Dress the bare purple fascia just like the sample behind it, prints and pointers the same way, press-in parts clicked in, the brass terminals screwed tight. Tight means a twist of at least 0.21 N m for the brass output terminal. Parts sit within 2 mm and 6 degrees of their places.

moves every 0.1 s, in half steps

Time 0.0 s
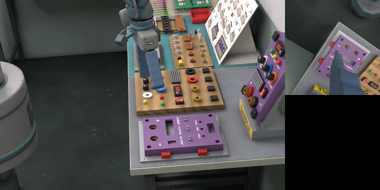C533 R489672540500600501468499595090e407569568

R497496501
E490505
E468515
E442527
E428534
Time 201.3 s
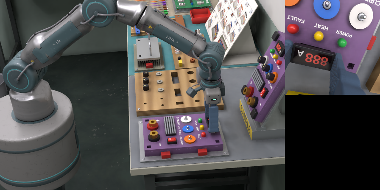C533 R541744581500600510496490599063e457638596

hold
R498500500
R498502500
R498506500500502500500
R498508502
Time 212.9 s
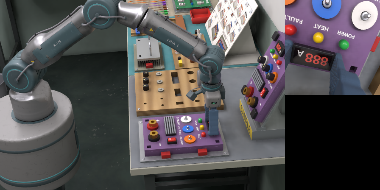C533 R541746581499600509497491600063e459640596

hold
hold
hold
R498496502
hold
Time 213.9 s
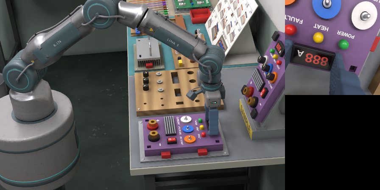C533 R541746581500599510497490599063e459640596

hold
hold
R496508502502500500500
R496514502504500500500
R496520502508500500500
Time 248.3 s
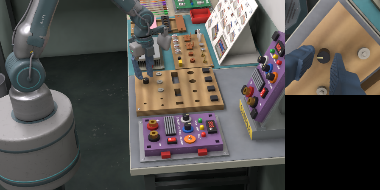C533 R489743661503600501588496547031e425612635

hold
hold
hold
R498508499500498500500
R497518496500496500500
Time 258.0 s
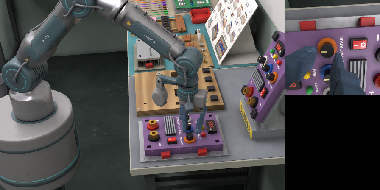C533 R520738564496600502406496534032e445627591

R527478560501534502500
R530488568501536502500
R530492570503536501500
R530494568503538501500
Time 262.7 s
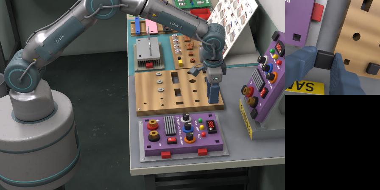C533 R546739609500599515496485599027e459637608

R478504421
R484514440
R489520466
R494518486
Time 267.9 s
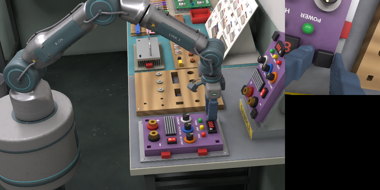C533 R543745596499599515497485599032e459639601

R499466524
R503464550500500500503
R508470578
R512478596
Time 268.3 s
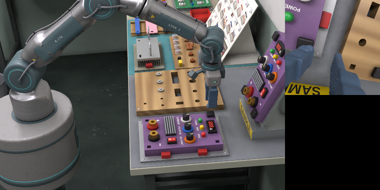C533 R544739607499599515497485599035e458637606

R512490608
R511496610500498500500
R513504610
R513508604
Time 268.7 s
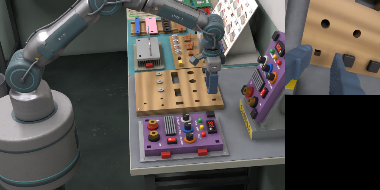C533 R548739630499599514496486599035e460638617

R509516590500500498500
R506520570
R505520544
R501518520
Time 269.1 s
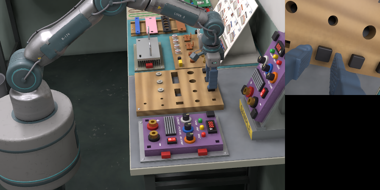C533 R549744642499599514496486599035e462641624

R498510506
hold
hold
hold
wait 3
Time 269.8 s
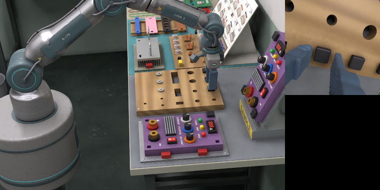C533 R549745643500599515496485599035e463642624

R498498502
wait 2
R498498500
hold
R498502500
R500508500
R500516500
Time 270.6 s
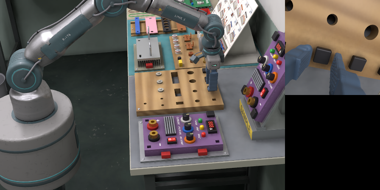C533 R549746643500599514496485599035e463643625

R498520500
R496518498
R498510498
R498504498
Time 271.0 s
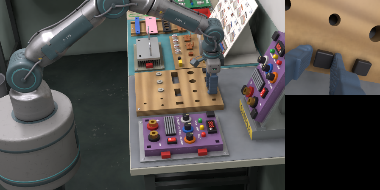C533 R549749642500599514496486599034e464644624

hold
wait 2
R498502500500500500482
hold
hold
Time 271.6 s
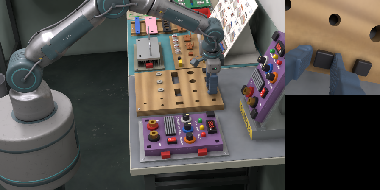C533 R549749642500599514496486599034e464644625

hold
hold
hold
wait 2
R498488502
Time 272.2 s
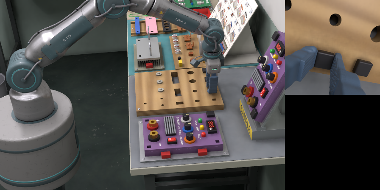C533 R549750642500599514496486599027e464644624

R498474498500498500500
R495462476500486500500
R490460450500474500500
R488466419502460500500
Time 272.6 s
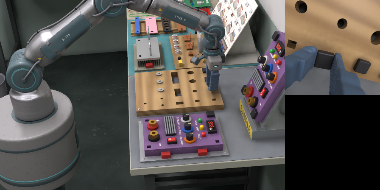C533 R549745639499599514490486598027e463642622

R487474398500448502500
R485482387500442502500
R484484386499440502500
R484486383499440502500
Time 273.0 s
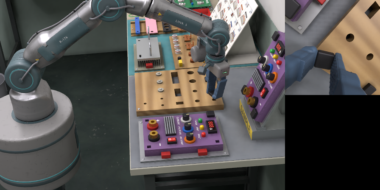C533 R546740615493599514450485585027e462641611

R484490384497440501500
R484492384497442500500
R484492385497442500500
R485494383498440501500
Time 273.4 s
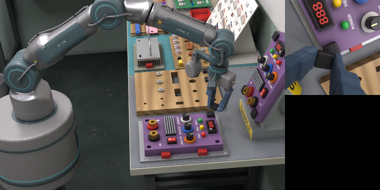C533 R544738594488599510422485561027e463644601

R484498384498440501500
R484502385498440501500
R487504391498442501500
R488508403498450501500
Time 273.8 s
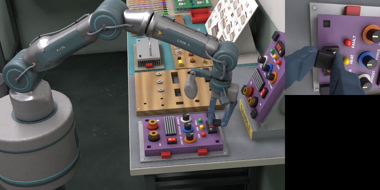C533 R541739567485599504403485517027e463648591

R490512423498460500500
R491516453498474500500
R495516476498488500500
hold
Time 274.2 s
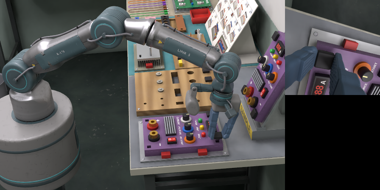C533 R540742555484599500401484498027e464652586

R498502500500498498500
hold
hold
R498500502500502500500
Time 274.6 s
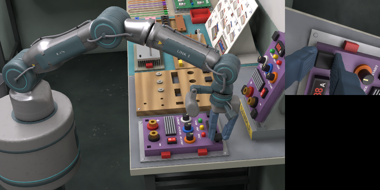C533 R540743555485599500401485496027e464652586

R498504504
R498508504
R498508502
R498506500
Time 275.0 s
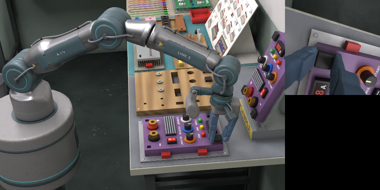C533 R540745555485599500401485497027e464653586

hold
hold
hold
R498500500
R498506502
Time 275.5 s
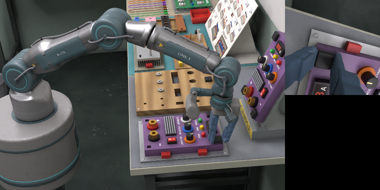C533 R540746555485599500401485497027e465653586

R498514500
R498518500
R496520500
hold
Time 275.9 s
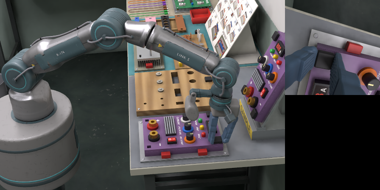C533 R540747555486599500401486497027e465653586

R498518500500500502500
hold
R498516500
R498504500
R498492500
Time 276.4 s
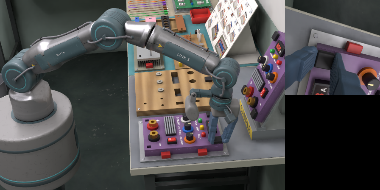C533 R540747555486599501401486497027e465653585

R498488500
hold
R498490500
R498492500
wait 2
R498494500
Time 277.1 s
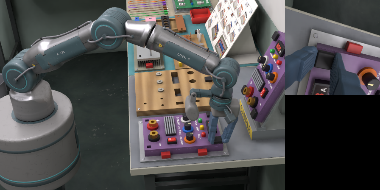C533 R540747555486599501401486497027e464653586

R498496500500500500510
R498496500500500500505
hold
hold
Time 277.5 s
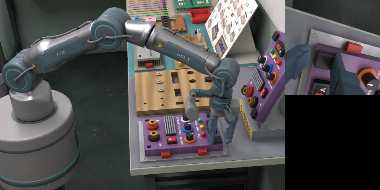C533 R540747555486599501401486497037e464653585

hold
hold
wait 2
R498486502
R496474506
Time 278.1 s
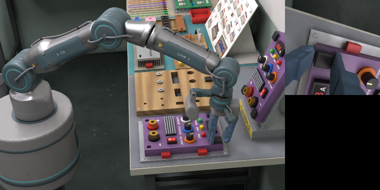C533 R540745555485599501401485497032e464653586

R497464530
R499468558500500500503
R502474588
R504482606
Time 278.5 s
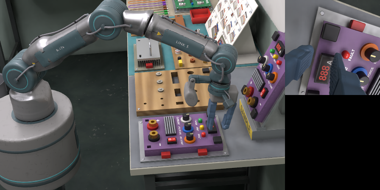C533 R540740568486599500401486497035e463647591

R505486616
R503490618
R503492618500498500500
R503494618
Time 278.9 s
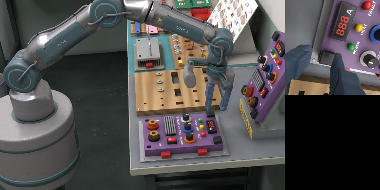C533 R542738593485599500401485496035e462642603

R505496618
R502498616
R502500616
R504500618
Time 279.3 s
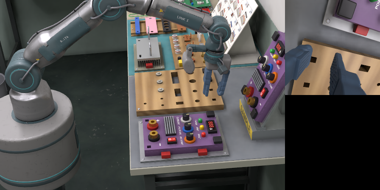C533 R543739614485599499401485496035e463642615

R504502618
R502504618
R502508616
R502510612500500498500
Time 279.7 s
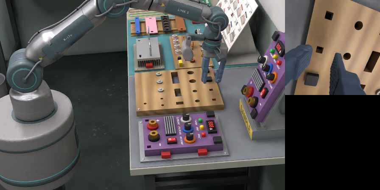C533 R544740641485599499401485496035e464645627

R503512596
R502514578
R500516550
R499514526
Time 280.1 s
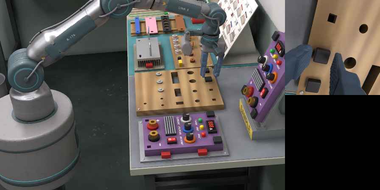C533 R545744655486599499401486496035e466649635

R498508510
hold
hold
hold
R498504498
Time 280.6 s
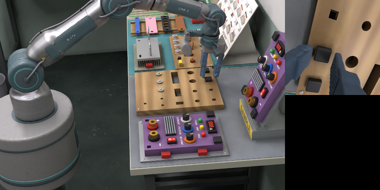C533 R545745656486599499401486496035e466650636

R498512498
R498518500
R500518500
R500514500
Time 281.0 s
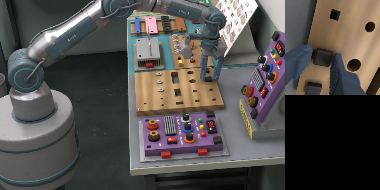C533 R545748656486599499401486496035e467651636

R500508500
hold
R498502500500500500482
hold
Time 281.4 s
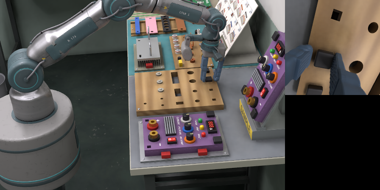C533 R545749656486599499401486496034e467652636

hold
hold
hold
hold
R496488500
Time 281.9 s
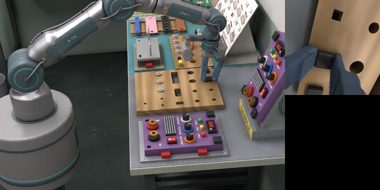C533 R545750656486599499401486496027e467652636

R494476498
R484464485
R469462469
R450466448
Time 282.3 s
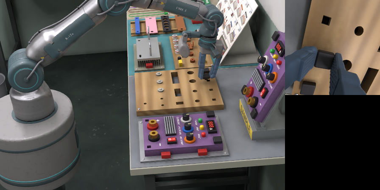C533 R541743652486599500401486496027e464646634

R434474434500500502500
R426480424
R424482424
R424486422
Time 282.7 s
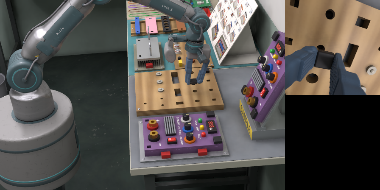C533 R526740636486599500401486496027e454632626

R422488421
R423490421
R422492423
R424494424
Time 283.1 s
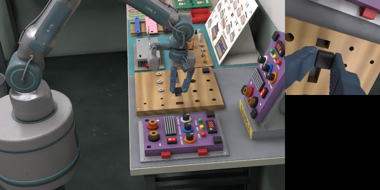C533 R510739620486599500401486496027e443621619

R425494421
R423496421
R423498421
R424502424
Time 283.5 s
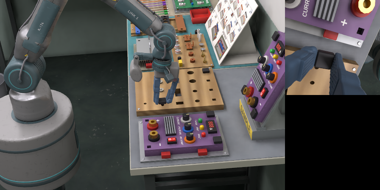C533 R495738603486599500401486496027e432614612

R428506428
R438510438
R452512450
R469514471
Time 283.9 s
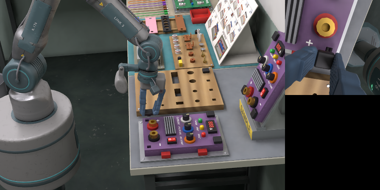C533 R483741591486599500401486496027e426611607

R484514485
R494508496
R498502500500500500500
hold
hold
